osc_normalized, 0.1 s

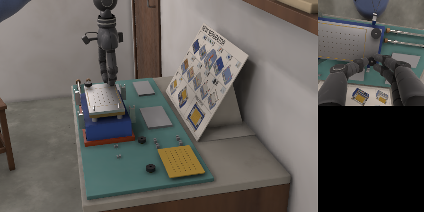R 652 119 135, 0 -1 -100, -11 99 0, 13, tips 0 -19 176, 15 17 177, -15 17 178. Base. Camera 577 -1286 650, 15 90 -41, 98 -18 -2

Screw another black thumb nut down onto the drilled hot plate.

[-0.006, 0.001, 0.001, 0.007, 0.002, -0.293, 1.00, 0.000, 0.000, 0.000, 0.000, 0.000, 0.000, 0.000, 0.000, 0.000, 0.000, 0.000, 0.000]
